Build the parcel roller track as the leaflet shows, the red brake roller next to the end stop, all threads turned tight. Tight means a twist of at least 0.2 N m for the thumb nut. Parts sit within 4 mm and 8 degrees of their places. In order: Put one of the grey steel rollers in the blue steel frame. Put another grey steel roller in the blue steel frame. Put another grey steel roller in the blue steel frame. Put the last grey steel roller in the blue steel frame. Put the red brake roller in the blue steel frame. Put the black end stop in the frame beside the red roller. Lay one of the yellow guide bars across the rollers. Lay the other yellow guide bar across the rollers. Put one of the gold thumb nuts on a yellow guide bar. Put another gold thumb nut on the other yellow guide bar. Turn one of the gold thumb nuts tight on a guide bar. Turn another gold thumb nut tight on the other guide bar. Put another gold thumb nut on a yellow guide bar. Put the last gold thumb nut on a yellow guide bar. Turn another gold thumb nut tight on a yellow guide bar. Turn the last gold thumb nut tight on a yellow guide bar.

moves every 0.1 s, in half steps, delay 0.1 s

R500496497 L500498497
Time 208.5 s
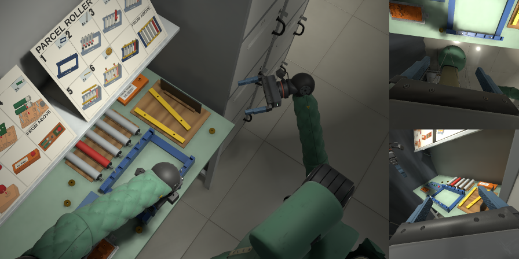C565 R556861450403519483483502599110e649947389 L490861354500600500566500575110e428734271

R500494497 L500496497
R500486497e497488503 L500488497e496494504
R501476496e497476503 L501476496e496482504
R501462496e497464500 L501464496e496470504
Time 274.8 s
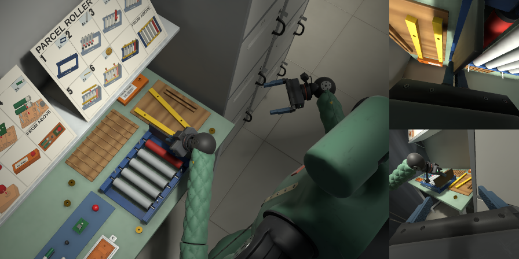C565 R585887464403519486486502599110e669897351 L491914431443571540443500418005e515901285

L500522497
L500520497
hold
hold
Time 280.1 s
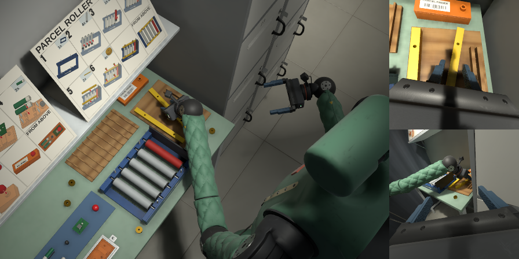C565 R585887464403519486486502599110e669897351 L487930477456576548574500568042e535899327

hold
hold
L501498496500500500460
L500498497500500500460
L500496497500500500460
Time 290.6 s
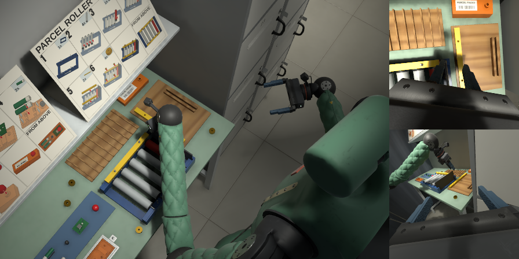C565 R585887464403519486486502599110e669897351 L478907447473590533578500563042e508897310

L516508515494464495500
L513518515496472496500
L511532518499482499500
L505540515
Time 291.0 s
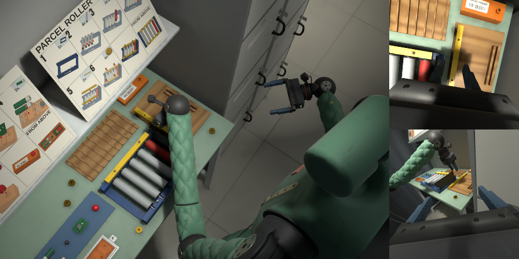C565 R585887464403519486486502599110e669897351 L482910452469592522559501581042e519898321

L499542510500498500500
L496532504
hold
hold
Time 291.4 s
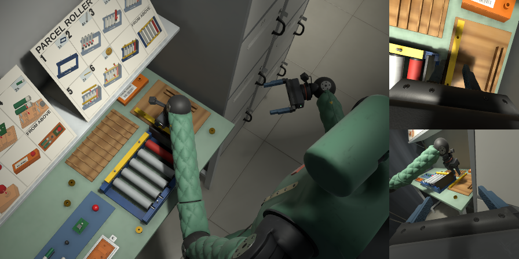C565 R585887464403519486486502599110e669897351 L482918454468592521557501582042e520898322

hold
hold
hold
L498498496
L497498494
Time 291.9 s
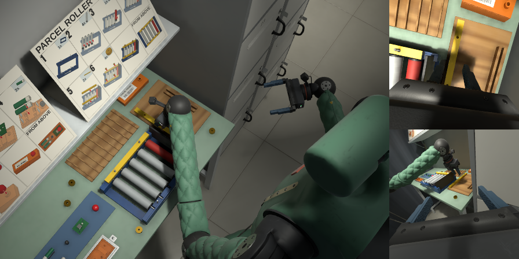C565 R585887464403519486486502599110e669897351 L482918454468592521557501582042e520898322

hold
hold
hold
L497508506501500499500
L494522513
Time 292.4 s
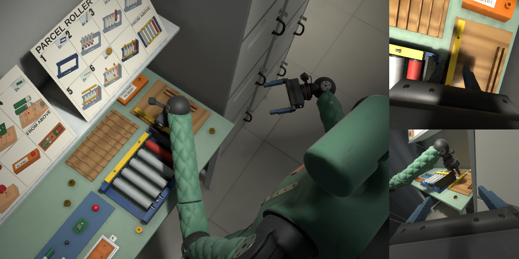C565 R585887464403519486486502599110e669897351 L481919454468592522557501582042e520898322

L489530515
L489532512
L489530509
L489532506
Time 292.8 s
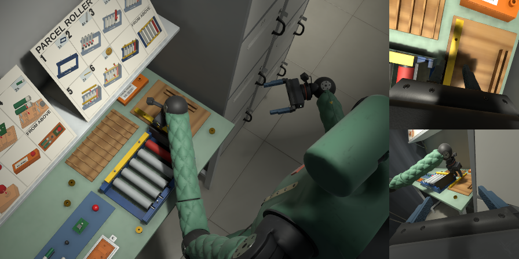C565 R585887464403519486486502599110e669897351 L479926458469592522557500582042e520897324

L489530503
L490526502
L494514500
hold
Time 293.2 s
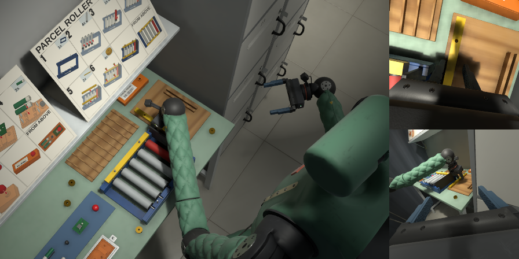C565 R585887464403519486486502599110e669897351 L477932459469592522557500582042e520897324

hold
L500496497500500500460
L500496497500500500460
L500498497500500500460
L500498497500500500474
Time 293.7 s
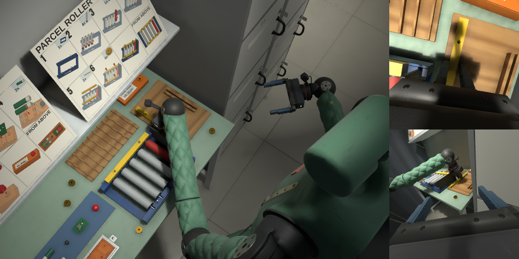C565 R585887464403519486486502599110e669897351 L477931459469592522557500582020e520897324

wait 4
L500478497e489496506
L500454497e486494509
L500420494e485494513
L504404487500502500500e486494512
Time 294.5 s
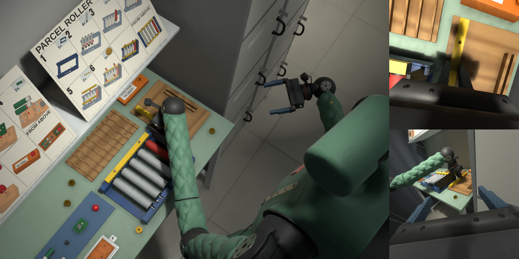C565 R585887464403519486486502599110e669897351 L477928459469592522557500582019e518897324

L506406473500508500500e481496494
L508426461500518500500
L509450454500528500500
L509470454501536501500
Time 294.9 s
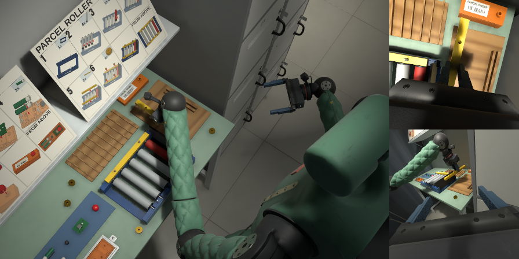C565 R585887464403519486486502599110e669897351 L478910454470592524562500578019e515896322

L511482456501540501500
L512488451501542501500
L513492447500540500500
L514496440500540500500
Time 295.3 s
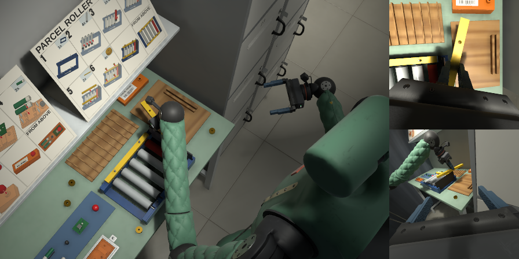C565 R585887464403519486486502599110e669897351 L481906444477592533583501556019e506897306

L515496438500540500500
L513498438501540501500
L514498440501540501500
L515498438500542500500
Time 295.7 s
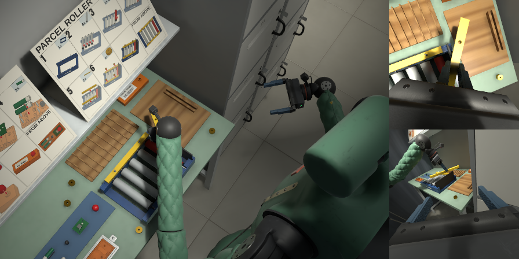C565 R585887464403519486486502599110e669897351 L483906432487592538595501530019e499895290

L515498438500542500500
L514498437500540500500
L514496437501540501500
L515496438500540500500
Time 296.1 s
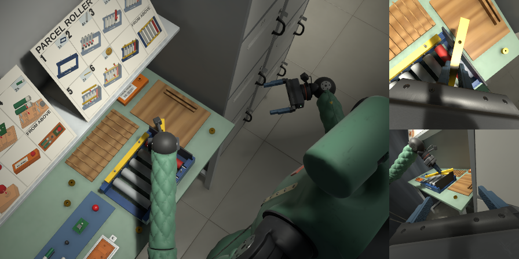C565 R585887464403519486486502599110e669897351 L486906419498591540600502501019e491891275

L515498438500540500500
L515498438500540500500
L514500440501542501500
L513500447500542500500
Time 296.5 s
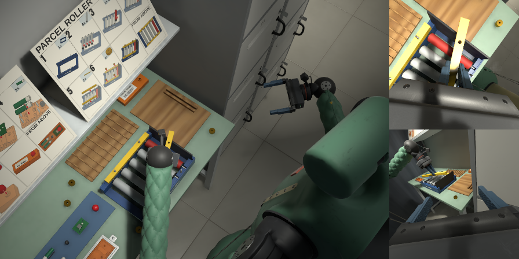C565 R584887464403519486486502599110e669897351 L489906408507591540597503476019e485886264

L513502453499540501500
L511502458499536501500
L511506461500528500500
L511510461497520497500
